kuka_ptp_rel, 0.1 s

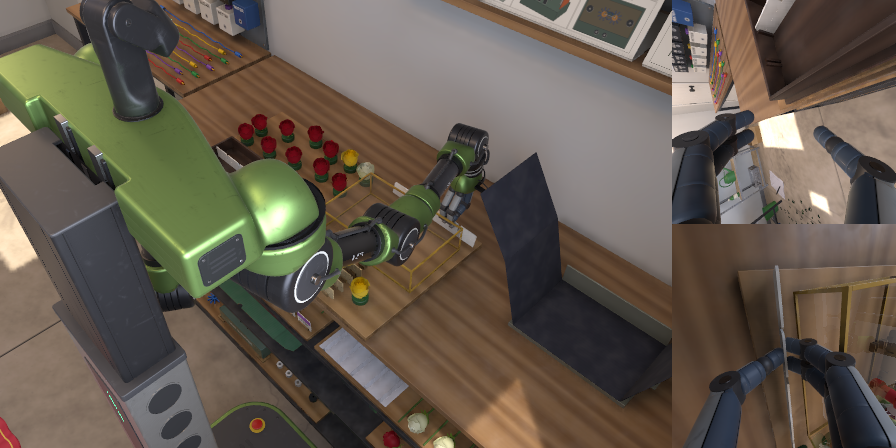R joints -12 49 48 -4 -80 -167, 700 -82 50, -39 1 -92, -92 2 39, 0, tips 0 -6 144, 12 7 146, -12 7 146. L joints 58 -16 138 0 -110 -1, 281 539 81, 42 66 -62, -33 -52 -79, 65, tips 0 42 145, 12 -40 147, -12 -40 147. Torso joints 614. Base. Camera -245 -723 1164, 46 53 -71, 73 -68 -3

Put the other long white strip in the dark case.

R: PTP_REL {A1 0.01, A2 0.08, A3 1.50, A4 0.02, A5 -1.57, A6 -0.12}
L: GRIP(65.2)
